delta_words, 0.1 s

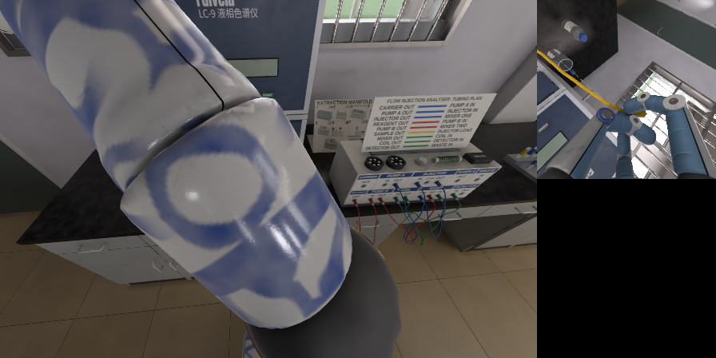R -332 59 339, -67 47 57, -36 -88 30, 13, tips 0 28 103, 8 0 127, -8 0 127. Base. Head -5 47. Camera 748, 0 73 68, 100 0 0

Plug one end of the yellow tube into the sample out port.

R left 1 near 1 tipaway 0 close 1t500500500i484500488m516500489 B500500500
